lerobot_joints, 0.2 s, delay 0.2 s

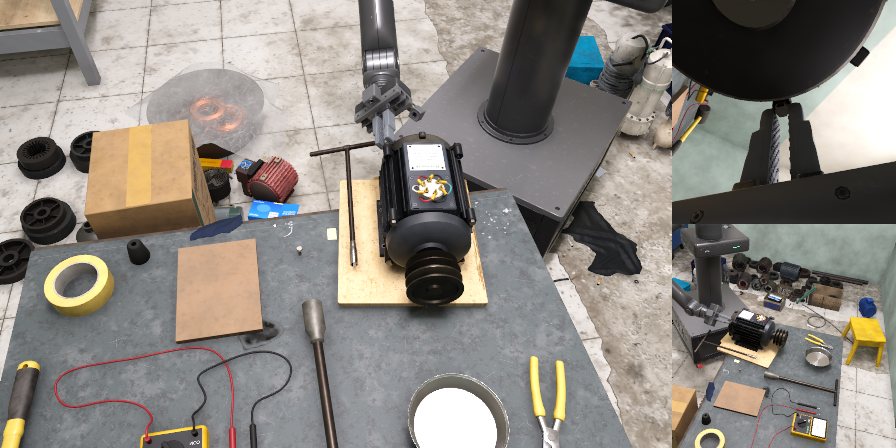R joints 87 107 37 104 61 42 -145, 510 -96 161, 82 57 0, -42 60 68, 10. Camera 1180 293 871, -50 -38 -78, -59 81 -1
{"j1.pos": 86.8, "j2.pos": 107.3, "j3.pos": 37.3, "j4.pos": 104.5, "j5.pos": 60.5, "j6.pos": 41.8, "j7.pos": -144.9, "grip.pos": 9}

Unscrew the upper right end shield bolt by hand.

{"j1.pos": 89.5, "j2.pos": 109.1, "j3.pos": 38.9, "j4.pos": 105.0, "j5.pos": 57.3, "j6.pos": 38.8, "j7.pos": -162.6, "grip.pos": 23}
